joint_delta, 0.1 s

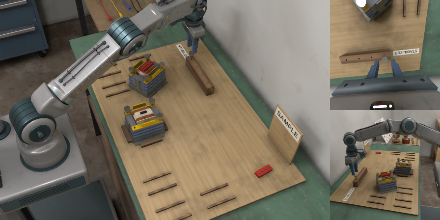R joints -10 60 25 46 -22 77 30, 714 233 122, 1 1 -100, 3 100 1, 34. Torso joints 457. Base. Camera 143 -849 1138, 25 61 -76, 92 -39 -1

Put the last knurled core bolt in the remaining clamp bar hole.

R501506497514499481503500 B500500500
